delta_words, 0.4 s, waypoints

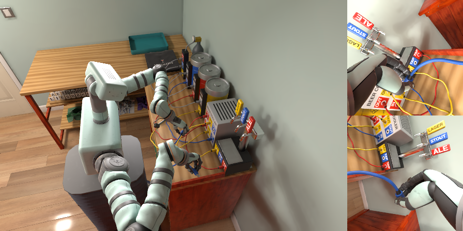R 81 814 459, 20 94 -26, 79 0 62, 10, tips 14 26 105, 20 50 107, 6 49 105. L 35 887 718, 12 99 5, -96 10 26, 9, tips 12 -28 104, 21 -49 105, 4 -51 105. Base. Camera 1114, -1 72 69, 100 1 0

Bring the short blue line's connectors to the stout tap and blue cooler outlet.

R right 6 down 39 away 91 ccw 24 close 10t503526489i497483493m499491496 L right 14 up 4 away 32 tipaway 5 cw 22 tipright 3 close 9t503478491i497511496m500510496 B500500500
